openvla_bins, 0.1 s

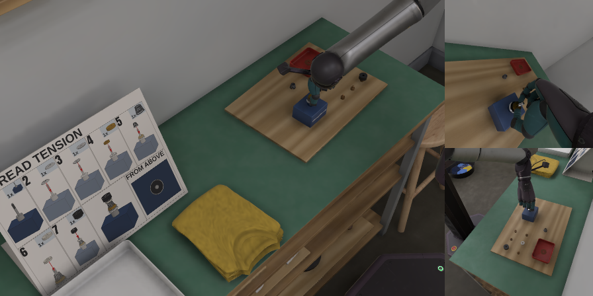R 247 -137 1568, 0 65 76, 16 -75 64, 7, tips 18 31 107, 18 61 108, 6 45 63, -10 42 56, -22 42 51. Base. Camera 1186, 0 -65 -76

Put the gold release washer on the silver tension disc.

128 128 129 128 128 128 0 128 128 128 128 128 128 128 128 128 128 128 128 128 128 128 128 128 128
